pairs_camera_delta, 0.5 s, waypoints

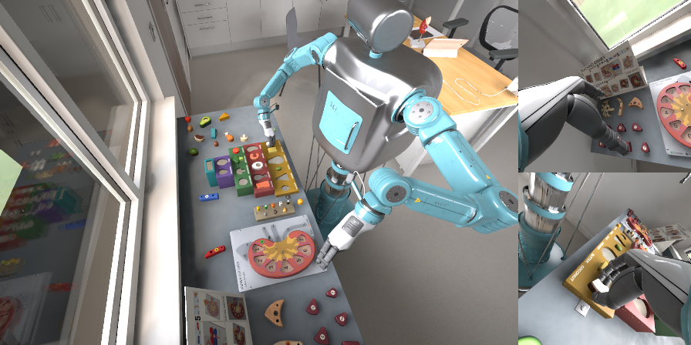R 61 -164 1383, 5 61 79, 23 76 -60, 20, tips 16 27 124, 23 63 125, 6 62 125. L 202 198 669, 3 61 79, 74 -55 39, 96, tips 15 12 123, 21 -106 124, 4 -106 125. Base. Camera 1032, -4 -61 -79

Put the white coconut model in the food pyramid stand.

R: position x=+0 y=-8 z=-8 rotation rx=+0.1 ry=-0.6 rz=+0.4 grip=+18 thumb thumb_x=+0 thumb_y=-11 thumb_z=+0 index index_x=+0 index_y=+12 index_z=+0 middle middle_x=+0 middle_y=+14 middle_z=+0 | L: position x=-1 y=+0 z=+0
